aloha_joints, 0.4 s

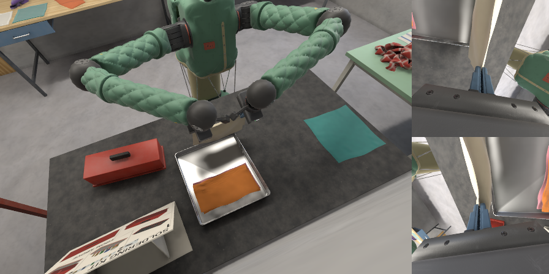R joints 116 51 -107 97 123 -108 -43, 720 -327 177, -41 0 -91, 91 -1 -41, 2. L joints 108 12 -96 82 130 -98 -19, 721 -135 176, -41 0 -91, -91 0 41, 2. Torso joints 450. Base. Camera 1146 -420 805, -52 14 -84, 38 92 -8
[1.885, 0.216, -1.678, 1.438, 2.264, -1.714, -0.339, 0.02, 2.024, 0.891, -1.867, 1.687, 2.145, -1.893, -0.753, 0.02, 0.450, 0.000, 0.000, 0.000]

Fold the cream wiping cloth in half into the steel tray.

[1.861, 0.109, -1.674, 1.302, 2.291, -1.744, -0.355, 0.01, 2.093, 0.900, -2.000, 1.612, 2.163, -1.920, -0.876, 0.01, 0.452, 0.000, 0.000, 0.000]
